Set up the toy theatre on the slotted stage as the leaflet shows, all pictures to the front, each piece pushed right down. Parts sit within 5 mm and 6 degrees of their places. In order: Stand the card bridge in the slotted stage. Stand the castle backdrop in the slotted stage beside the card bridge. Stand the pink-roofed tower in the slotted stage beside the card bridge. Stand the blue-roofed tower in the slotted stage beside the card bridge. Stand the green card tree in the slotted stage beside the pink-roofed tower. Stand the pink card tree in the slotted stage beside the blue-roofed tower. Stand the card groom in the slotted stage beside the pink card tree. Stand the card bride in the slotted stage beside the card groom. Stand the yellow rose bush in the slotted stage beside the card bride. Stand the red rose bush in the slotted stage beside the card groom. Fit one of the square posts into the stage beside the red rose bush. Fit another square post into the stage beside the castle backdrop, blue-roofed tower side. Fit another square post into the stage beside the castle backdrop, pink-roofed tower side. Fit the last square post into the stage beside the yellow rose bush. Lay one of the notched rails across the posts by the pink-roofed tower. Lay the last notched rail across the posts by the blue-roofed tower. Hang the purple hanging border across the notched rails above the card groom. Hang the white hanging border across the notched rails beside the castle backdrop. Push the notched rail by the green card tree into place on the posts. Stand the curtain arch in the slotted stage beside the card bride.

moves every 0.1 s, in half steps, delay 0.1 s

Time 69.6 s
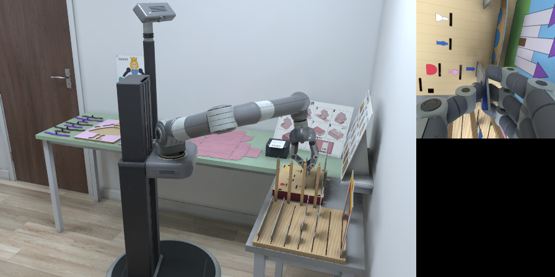C521 R609687639522597494594478474000t500487675i530508677m500508678r470506677e512620589

R502508499
R500496500e499504498
R497486499
R494486501497500495500
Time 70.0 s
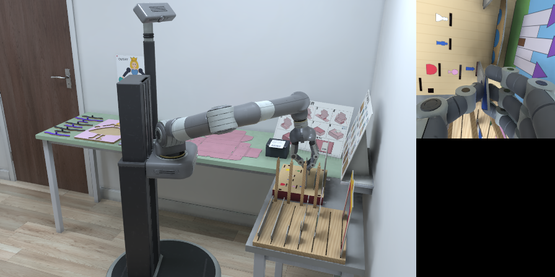C521 R609685639522597493594477474000t500487675i530508677m500508678r470506677e511620589

R490492503496500489500
R489498504495500487500
R486500504495500487500
R484500505496502486500
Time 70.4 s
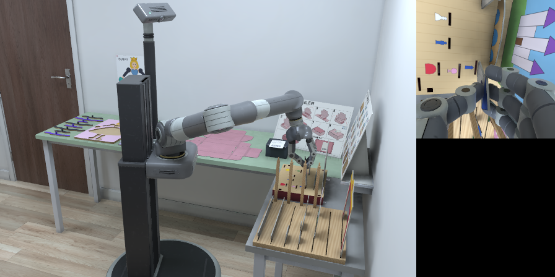C521 R606685640530595490591468475000t500487675i530508677m500508678r470506677e507619587

R487500505496500486500
R489500504496500489500
R491500505497500490500
R495500503
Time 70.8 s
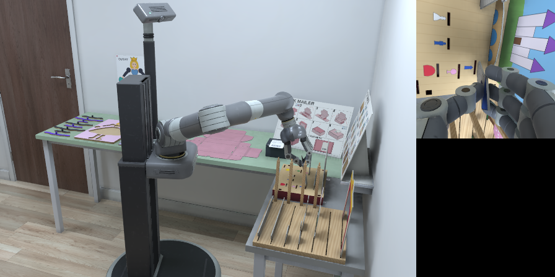C521 R604685641540591487588458476000t500487675i530508677m500508678r470506677e503618584

hold
R500500500
hold
R498502501499500498500
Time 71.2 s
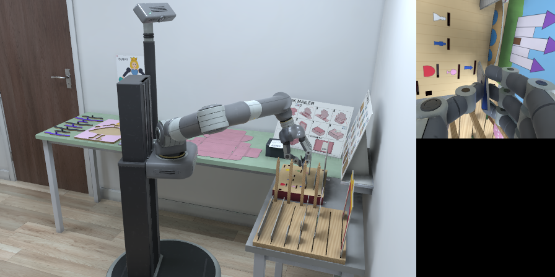C521 R604685641540591487588458476000t500487675i530508677m500508678r470506677e503618584

R490508503497500490500e493508492
R482514506492500482500e482508485
R478518506491500477500
R479518508491502477500
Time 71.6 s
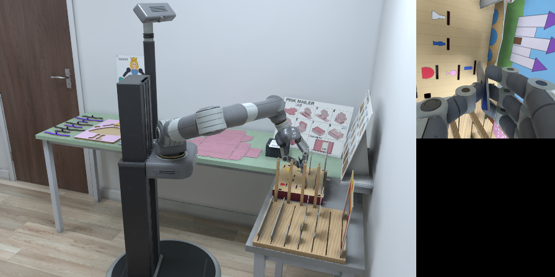C521 R601687642550585483582447478000t500487675i530508677m500508678r470506677e500620582

R479518508491502480500
R480518509492500482500
R485512506496500489500
R489508504t500517493i500490496r500493498
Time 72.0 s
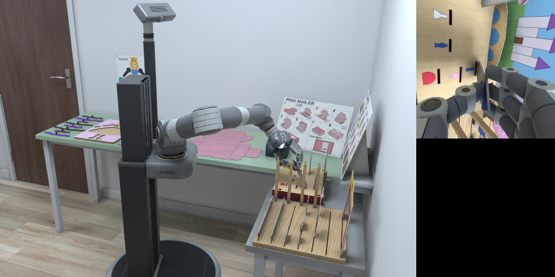C521 R597691644561576478574436481000t500487675i530508677m500508678r470506677e498619581

R489508504500500500500
R490506503501500502500
R507498496505500513500
R524490490509500527500t500512495i500494497m500490496r500495498
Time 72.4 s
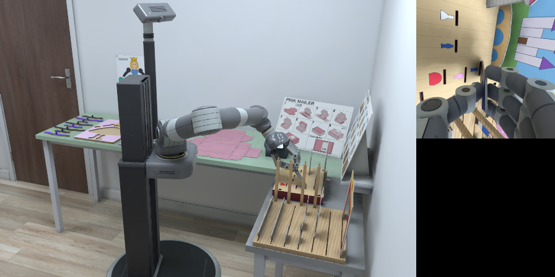C521 R596692644558579479576439480000t500487675i530507677m500507678r470507678e498619581

R533488490511500531500t500513494
R535490489511500531500t500512495e534508515
R536494486511500531500t500514494i500493497
R539498487510500529500t500515493i500492496m500489495r500493497
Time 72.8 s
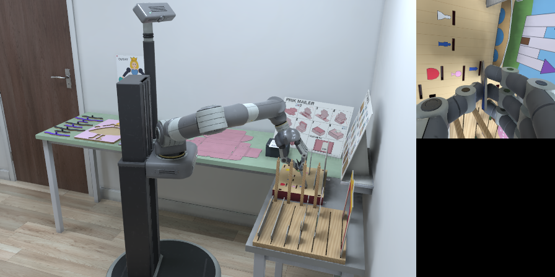C521 R604688641535593487589462475000t500487675i530507676m500508678r470507678e504619585

R537502488509500527500t500517492i500491496m500488495r500492497
R532506488510500524500r500492496
R519508493506500515500
Ri500492496
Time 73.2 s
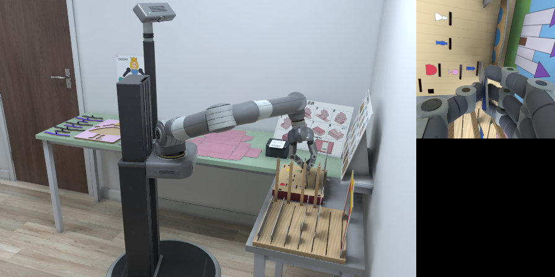C521 R608687640522597492594477474000t500487675i530507676m500507678r470507678e512619590

R502512499
hold
R502510499
R500498500
R498486501
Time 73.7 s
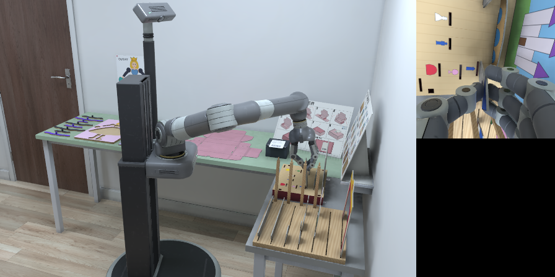C521 R608687640522597492594477474000t500487675i530507676m500508678r470507678e511618590

R496486500497500495500
R490492503496500489500
R489498504496500486500e478504483
R486500504496500486500e479504484
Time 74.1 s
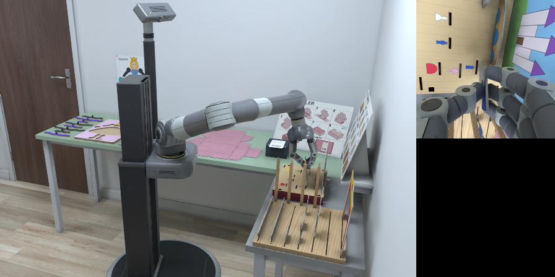C521 R607685640527596490592471474000t500487675i530507676m500508678r470507678e508617588

R486500504495500487500e480500486
R487500505495500487500
R489500504496500489500
R489500504497500490500
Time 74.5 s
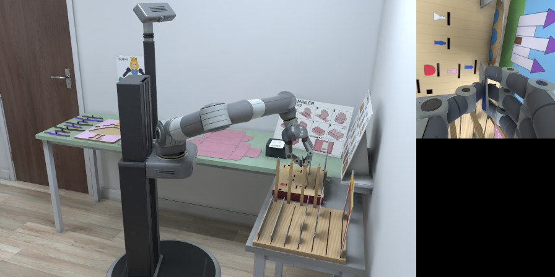C521 R605685641537592486589461475000t500487675i530507676m500508678r470507678e504617586

hold
R498500501
hold
hold
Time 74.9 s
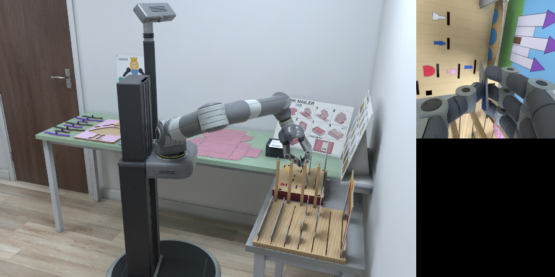C521 R604685641540590485587457476000t500487675i530507676m500508678r470507678e503617585

R490506503498500492500
R483514507494502485500
R479516508493502483500
R482516508493502483500
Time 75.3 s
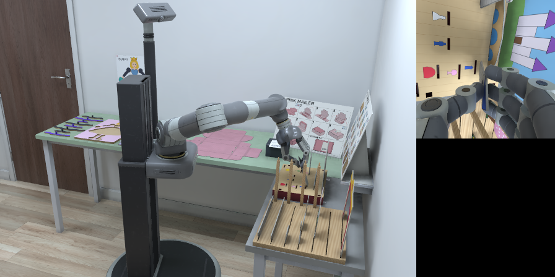C521 R601687643548586482583449477000t500487675i530507676m500508678r470507678e500617584

R481518507494502482500
R482516508495502484500
R485512506497502490500
R489508504
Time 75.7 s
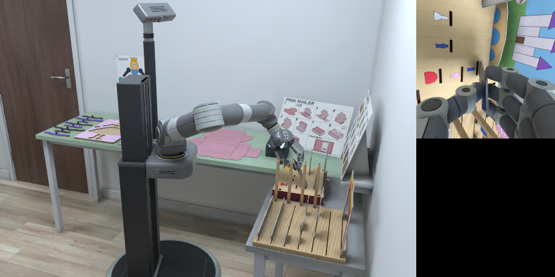C521 R597690644556580478577440478000t500487675i530507676m500508678r470507678e499616583

R488508503
R489506502500500504500
R507498496504500514500i500492497m500487494e510508501
R525490492508500525500
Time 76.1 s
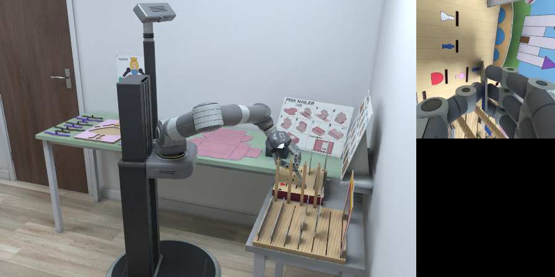C521 R595691644555581478578441478000t500487675i530507676m500508678r470507678e499617583

R533488490511500531500t500515493i500493497m500488494r500493497
R535488489512500532500m500488495
R536492486511500531500t500517492i500492497m500487494r500492497
R534496487510500529500
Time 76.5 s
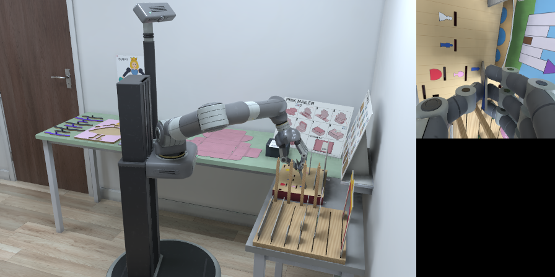C521 R602689642535593485589463473000t500487675i530508676m500508678r470507678e506617587

R533498490508500525500
R531502489509500523500
R519504493505500513500
R507504496
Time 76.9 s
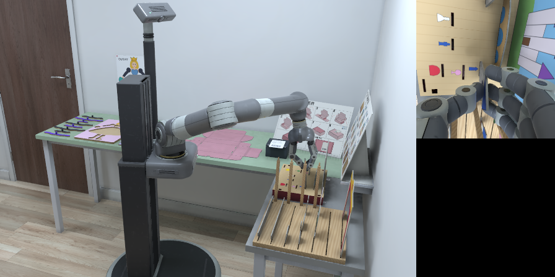C521 R609688640517598492594481472000t500487675i530508677m500508678r470506678e514617593

Re502508496
hold
R500504500500500500500
hold
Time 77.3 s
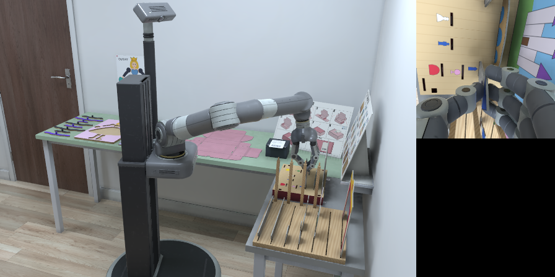C521 R609688640516598492594482472000t500487675i530508677m500508678r470506678e514618593

R502510499
R505518497
R507524496
R507522496502500499500
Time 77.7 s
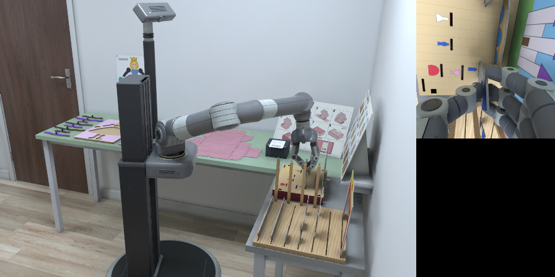C521 R609690640516598492594482472000t500487675i530508677m500508678r470506678e515619593

R502514496
hold
hold
R501512502499500498500t500512494i500494497m500490495r500494497
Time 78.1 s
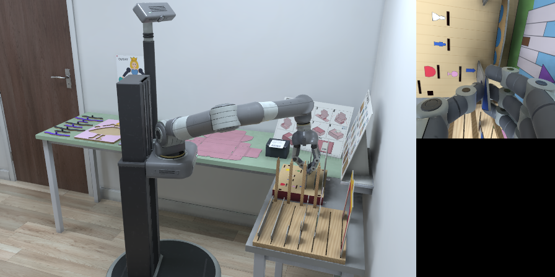C521 R610691639517598493594482472000t500488675i530508677m500508678r470506678e515620592

Rt500504498i500498499m500497499r500498499
Rt500499500i500501500m500501500r500501500
Rt500498500i500502500m500502500r500502500
R500510500t500497500i500503500m500503500r500503500
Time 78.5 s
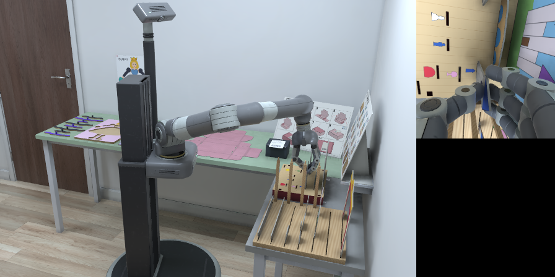C521 R610692639517598493594482472001t500486675i530509677m500510678r470508678e515620592

Rt500496500i500504500m500504500r500504500
Rt500493501i500506501m500507500r500509500
Rt500495501i500506501
Rt500498501
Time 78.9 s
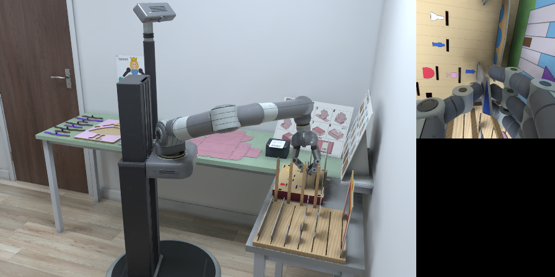C521 R610692639517598493594481472010t500481675i530514677m500515678r470514678e515620592

hold
hold
Ri500501500
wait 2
R500480500t500498500i500502500m500502500r500502500
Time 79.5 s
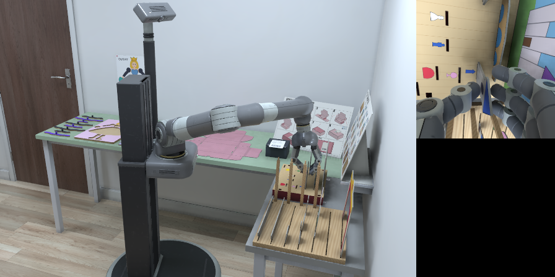C521 R610692639517598493594481472014t500480676i530518678m500517678r470518678e515620592

R501456497
R499432487e486470508
R495418473e481466507
R493414453e472462503
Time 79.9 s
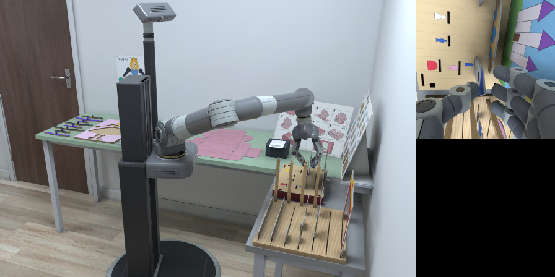C521 R610676635518598493594481472018t500478676i530519678m500519678r470520678e512614593

R491418433501500502500e467462499
R491432417e465470495
R491448406501502502500e467478491
R490462399499504503500e471488489
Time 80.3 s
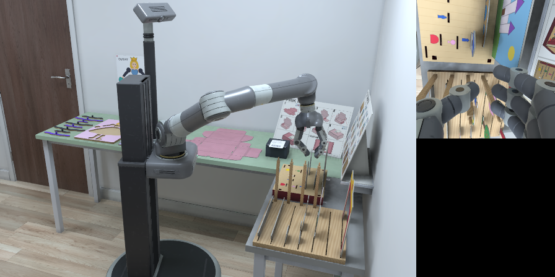C521 R608663619517598494594482471018t500478676i530519678m500519678r470520678e503607592

R489476395500504504500e474496487
R488492393502502503500e479502484
R489504390502502503500e481508483
R488516393502504503500e488514484
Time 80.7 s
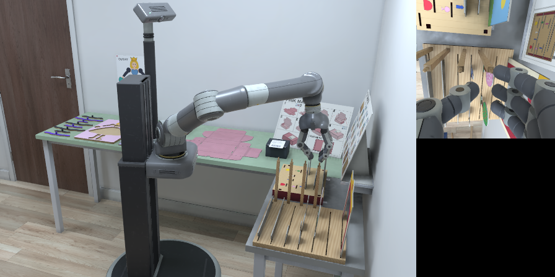C521 R605660595514599495594485469018t500478676i530519678m500519678r470520678e499607588

R489526395502504503500e492520482
R489536398e495526480
R489544402499502503500e498530480
R489554407e500534479
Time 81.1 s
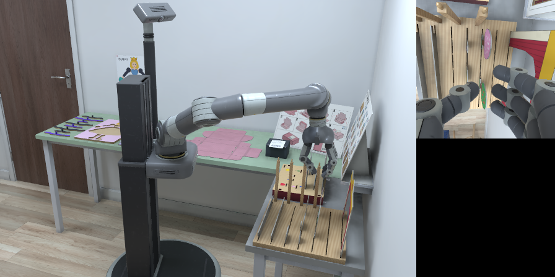C521 R602668572511599496594488467018t500478676i530519678m500519678r470520678e497613584

R491558413500502500500e499536478
R491556426500502500500e501536481
R493546441e501530486
R497538467
